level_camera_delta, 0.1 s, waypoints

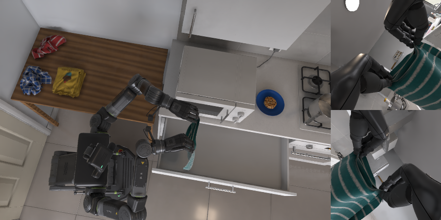R 168 1077 217, 76 64 -12, 63 -69 36, 0, tips 16 41 124, 23 53 127, 3 46 124, -13 47 122, -28 49 109. L 189 1075 339, 76 64 -13, -48 69 54, 0, tips 15 -44 125, 22 -54 127, 3 -50 126, -13 -47 122, -27 -49 109. Base. Camera 2441, 5 94 34, 100 -5 0

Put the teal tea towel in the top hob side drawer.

R506503496500501501500t504534481i495474488m502494496r500501500l500501500 L506504500500499501500t506460478i495527487m502511494r500500500l500499500 B500500500
